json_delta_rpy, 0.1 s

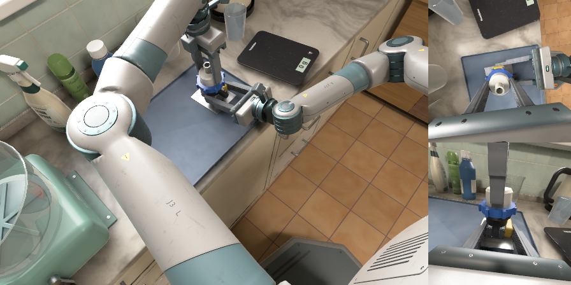R 707 -29 973, 93 23 -30, 25 -97 0, 66. L 711 -14 1063, 2 -9 -100, -98 -19 0, 57. Base. Camera 217 255 1650, 44 -22 -87, -57 -82 -8

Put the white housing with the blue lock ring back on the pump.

{"right": {"grip": 0.44}, "left": {"position": {"x": 0.5, "y": -1.1, "z": -0.7}, "rotation": {"roll": 1.1, "pitch": 0.3, "yaw": 0.2}, "grip": 0.36}}
